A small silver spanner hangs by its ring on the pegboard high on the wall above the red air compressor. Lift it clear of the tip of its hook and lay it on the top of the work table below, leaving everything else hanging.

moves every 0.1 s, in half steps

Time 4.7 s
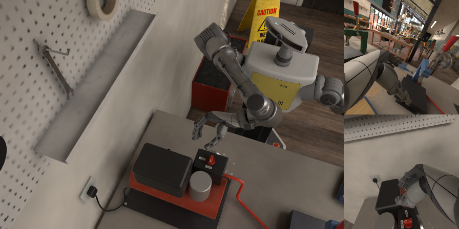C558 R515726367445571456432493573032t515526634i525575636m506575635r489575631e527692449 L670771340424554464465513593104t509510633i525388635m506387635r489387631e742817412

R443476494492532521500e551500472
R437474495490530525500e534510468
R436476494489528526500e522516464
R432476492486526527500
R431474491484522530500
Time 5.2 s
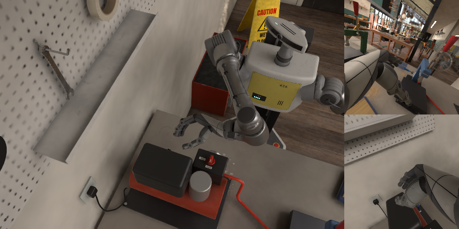C558 R498719365422553467455489589032t515526634i525575636m506575635r489575631e535693442 L670771340424554464465513593104t509510633i525388635m506387635r489387631e742817412

R428474489483518532500
R427474486482516533500
R426474480482512533500
R425476475482510533500
R427478471482506533500 L499498502
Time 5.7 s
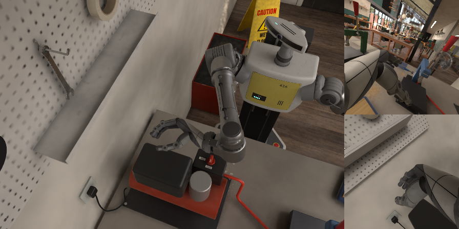C558 R479711359407523472469492595032t515526634i525575636m506575635r489575631e535700434 L670771340424554464465513593104t509510633i525388635m506387635r489387631e742817412

R430478471480502532500e481546457
R441482473482500526500e476546464
R452486481485500521500e481540467
R466490486489500516500e489532473
R480492491492498511500e492524480
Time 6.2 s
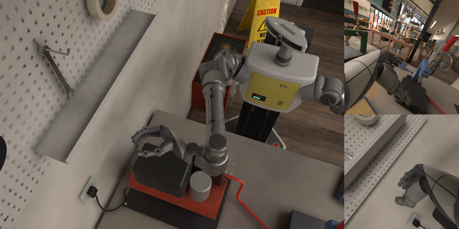C558 R466706353404501471471499596032t515526634i525575636m506575635r489575631e530709426 L670771340424554464465513593104t509510633i525388635m506387635r489387631e742817412

R490496498
hold
hold
hold
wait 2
R495500507
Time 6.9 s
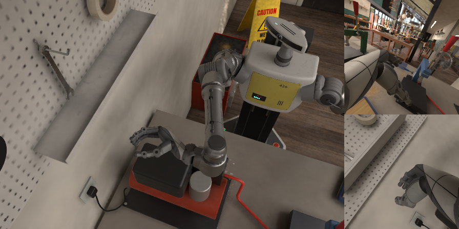C558 R466706352405500470470499595032t515526634i525575636m506575635r489575631e529710426 L670771340424554464465513593104t509510633i525388635m506387635r489387631e742817412

hold
hold
hold
R499498504
R499494504 L498492503
R499486504e503496492 L498484503e498488499
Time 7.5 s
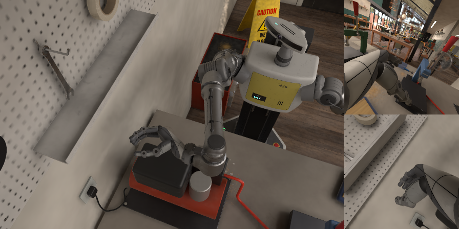C558 R465705353405500470470499595032t515526634i525575636m506575635r489575631e529710426 L670770340424554464465513593104t509510633i525388635m506387635r489387631e742817412

R499476504e503484492 L499476504e498480499
R498468506e501474491 L499468504e497472501
R498462506e501470491 L499460504e498464499
R497452505e503466492 L499450502e501452496
R498448503e504466491 L499446502e501450496
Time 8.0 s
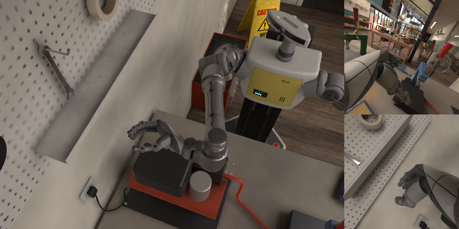C558 R465696353404500470470499596032t515526634i525575636m506575635r489575631e529702426 L670761340424554464465513593104t509510633i525388635m506387635r489387631e742809412

R499450504e504464491 L498448503e501452496
R499454504e503464492 L498454503e498456499
R499458504e503464492 L499456504e498460499
R499456504e501466491 L499456504e498460499
R499456504e503466492 L498454503e499458497
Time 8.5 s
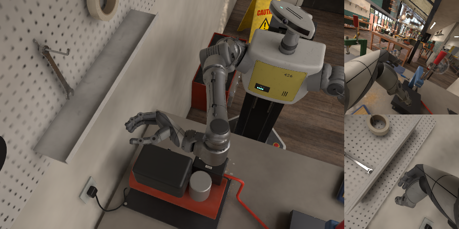C558 R465684353405500470470499595032t515526634i525575636m506575635r489575631e530691426 L670749340424554464465513593104t509510633i525388635m506387635r489387631e742797412

R497458505e501466491 L498456503e498458499
R497456505e503464492 L499452502e498456499
R498456506e501464491 L501456503e498458499
R499458504e503466492 L499456504e498460499
R499458504e501466491 L499458504e498460499
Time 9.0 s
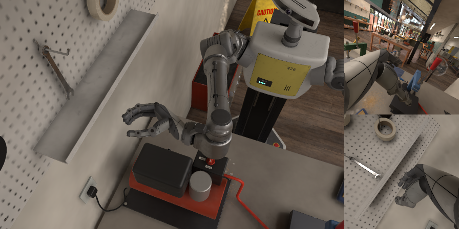C558 R465673353405500470470499595032t515526634i525575636m506575635r489575631e530680426 L670738340424554464465513593104t509510633i525388635m506387635r489387631e742786412

R499458504e501466491 L498458503e498460499
R498460506e501466491 L498458503e498460499
R497460505e501466491 L498458503e498460499
R497456505e503466492 L498454503e498458499
R498456506e503466492 L499454504e498458499
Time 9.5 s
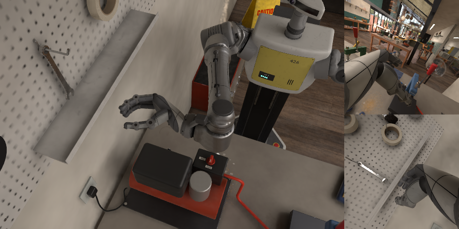C558 R465662353405500470470499595032t515526634i525575636m506575635r489575631e530669426 L670728340424554464465513593104t509510633i525388635m506387635r489387631e742775412

R499458504e503468492 L499456504e498460499
R499458504e501468491 L499456504e498460499
R499456504e501466491 L498456503e498458499
R498456506e503464492 L498454503e498458499
R498456506e503464492 L498456503e498458499
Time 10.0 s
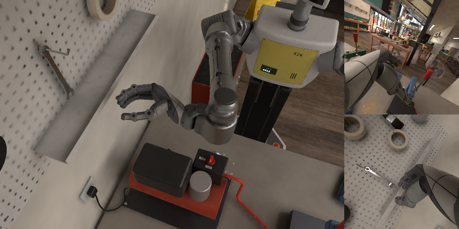C558 R465652353404500470470499596032t515526634i525575636m506575635r489575631e530658426 L670717340424554464465513593104t509510633i525388635m506387635r489387631e742764412

R498456506e503466492 L499454504e498458499
R498456506e501468491 L499456504e498460499
R498460506e501468491 L498458503e498460499
R498462503e502468490 L498460503e498462499
R498460503e502466490 L498458503e498462499
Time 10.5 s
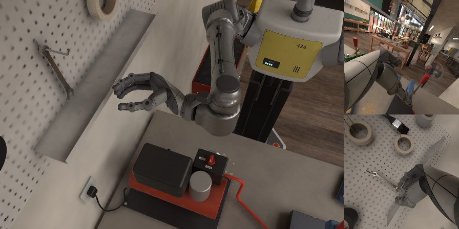C558 R465641352405500470470499595032t515526634i525575636m506575635r489575631e530648426 L670706340424554464465513593104t509510633i525388635m506387635r489387631e742754412

R498462506e501466491 L499460504e497464501
R498468506e500466493 L499466504e496470502
R498478506e500478493 L499476504e496480502
R498488506e501494491 L498486503e497488501
Re501506491
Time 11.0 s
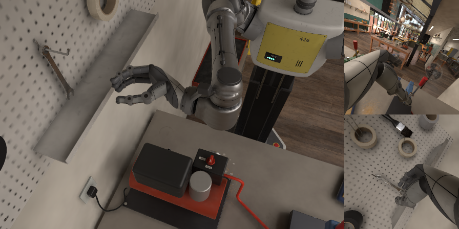C558 R465636353405500470470499595032t515526634i525575636m506575635r489575631e529639426 L670701340424554464465513593104t509510633i525388635m506387635r489387631e742747413

L498496503
hold
hold
R498496506
R490494510498502499500t500501500i500499500m500499500r500499500
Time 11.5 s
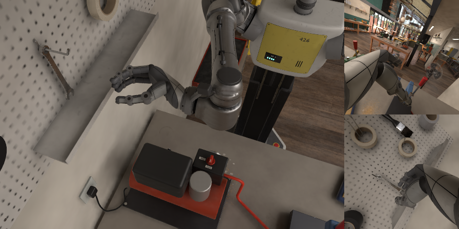C558 R465635353405500470470499595032t515526634i525575636m506575635r489575631e529639426 L670701340424554464465513593104t509510633i525388635m506387635r489387631e742747412

R475494519
R451492529498504499500m500499500e467506509
R429488539e454504514
R416490544498504499500
R413492544
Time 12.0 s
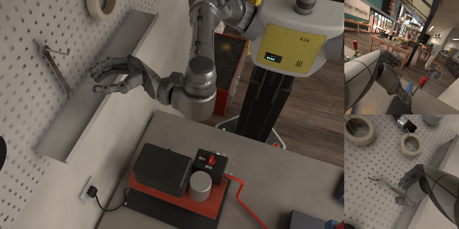C558 R450634360404500473473501596030t515527634i525574636m506574635r489574631e521639431 L670701340424554464465513593104t509510633i525388635m506387635r489387631e742747412

R420494537500502500500e456512514
R435496528e460516509
R447498517
R455500508
R465500498
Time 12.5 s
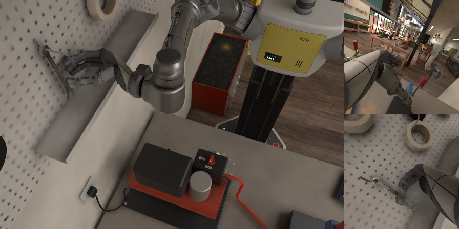C558 R435633364403500474474501597030t515527634i525574636m506574635r489574631e512641434 L670701340424554464465513593104t509510633i525388635m506387635r489387631e742747413

R475500487
R483500479
R488498475
R493498483498494499500
R501498496498482496500
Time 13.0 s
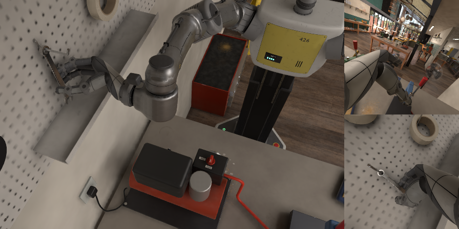C558 R432633357404501471472501596030t515527634i525574636m506574635r489574631e514649426 L670701340424554464465513593104t509510633i525388635m506387635r489387631e742747413

R508494510496474492500
R511492520494470491500
R511494520494470491500t501504500i500496500m500496500r500496500
R509498516494470491500t501505500i500494500m500495500r500495500e458474568
R506500512495470489500t501505500i500494500m500495500r500495500e454484566
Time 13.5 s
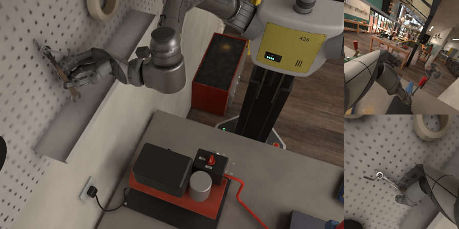C558 R435632359415505448448508585022t515531634i525570636m506570635r489570631e505636444 L671700341424554464465513593104t509510633i525388635m506387635r489387631e742747413

R502500511494470491500t501505500i500494500m500495500r500495500e457488565
R502498511495476494500t501504500m500495500r500496500e469492549
Rt500504499i500496499m500499500r500497500
Rt501510497i499493498m500497499
Rt500501500i500499500m500499500
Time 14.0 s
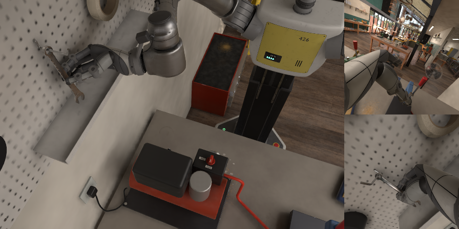C558 R436632360423507437438513577007t517540633i524562635m506565635r489566631e499634455 L670700340424554464465513593104t509510633i525388635m506387635r489387631e742747413

Rt500500501i500498500m500496500r500497500
Rt500499502i500502501m500496501r500495500
Rt500503501i500501500m500495500r500495500
Rt501505500m500495500r500495500
Rt501506500m500494500r500495500
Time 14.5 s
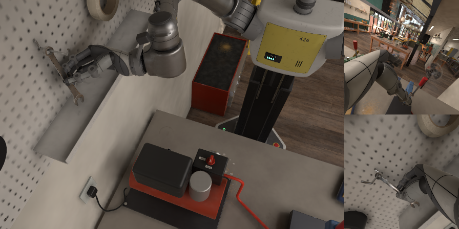C558 R436633360423507437438512577004t517541635i525564635m506559636r489559632e499634455 L670701340424554464465513593104t509510633i525388635m506387635r489387631e742747413

Rt500502499i500499500m500499499
Rt501508497i500496499m500498498
Rt501515494i499493498m500497497r500498499
Rt502518493i499492497m500495497r500497499
Rt501516494
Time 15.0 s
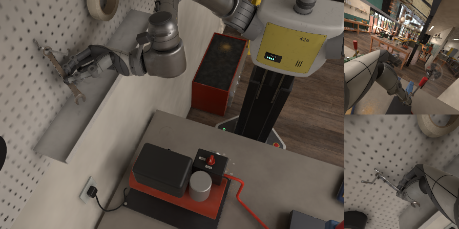C558 R436632360423507437438512577000t517543634i524560635m507559635r489557632e499634455 L670701340424554464465513593104t509510633i525388635m506387635r489387631e742747413

Rt501515495
Rt501515494m499495498r500496498
Rt501515494
Rt501516494
Rt501516494r500497499
Rt501516494
Rt501515494
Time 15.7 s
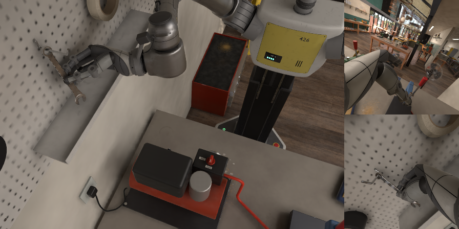C558 R436632360423507437438512577000t517543634i524560634m506558635r489557632e499634455 L670701340424554464465513593104t509510633i525388635m506387635r489387631e742747413

R497498508t501515494
Rt501515494
Rt500515494
Rt500515494
Rt500515494
Rt500515494
R499500504t500515494e513494492
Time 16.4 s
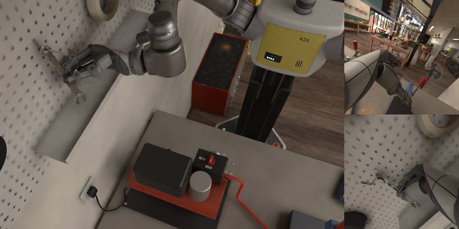C558 R436632360423507437438512577000t517543634i524560634m506558635r489556631e498634456 L670701340424554464465513593104t509510633i525388635m506387635r489387631e742747413

Rt500515494e526484491
Rt500515494e534480490
Rt500515494e534482490
Rt500515494
Rt500515495
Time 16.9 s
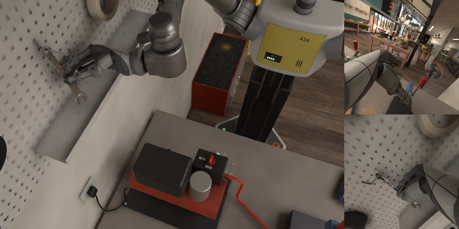C558 R436632360423507437438512577000t517543634i525560634m506558635r489556631e505629455 L671701340424554464465513593104t509510633i525388635m506387635r489387631e742747413

Rt499515495
Rt499515495
Rt499515494r500497498
Rt499515494
R505496503498498499500t499515494
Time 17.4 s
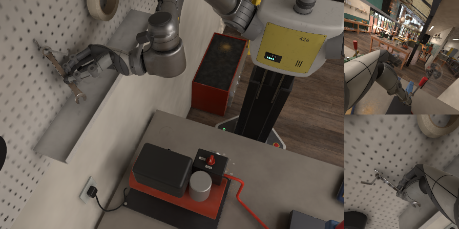C558 R436632360423507437438512577000t517543634i525560634m506558635r489556631e505629455 L670701340424554464465513593104t509510633i525388635m506387635r489387631e742747413

R510494502498496499500t499515494r500497499
R523492499497492498500t499515495r500498499e497500505
R533494494495488497500t499515495e488504506
R540494491493486495500t499515495e483508507
R540494491492486494500t499515494e487506505
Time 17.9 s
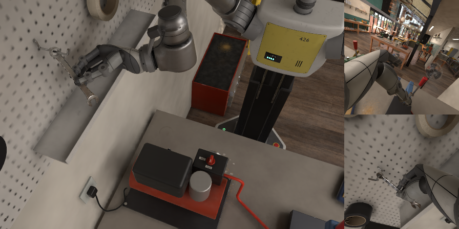C558 R444631357429507430432517571000t517543634i525561634m506558635r488556631e503629458 L670701340424554464465513593104t509510633i525388635m506387635r489387631e742747413

R537494489490486490500t498515494
R530492492489488485500t498515494
R526490494486488478500t498515494i499493497
R525486495484488474500t498515494
R525482495482490470500t498515495
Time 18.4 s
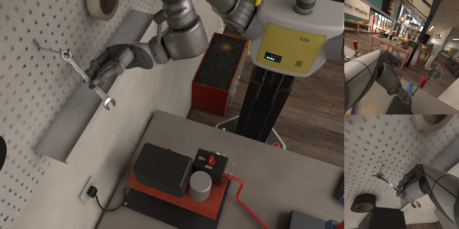C558 R452629354437509423429534562000t517543634i525561634m506558635r488556631e501629460 L670701340424554464465513593104t509510633i525388635m506387635r489387631e742747413

R524478497483492469500t498515495i499493498
R522476496483492469500t498515495m500496499
R519476496485494473500t498515494
R516474499488496479500t498515494m500496498
R513472499490498486500t498514494
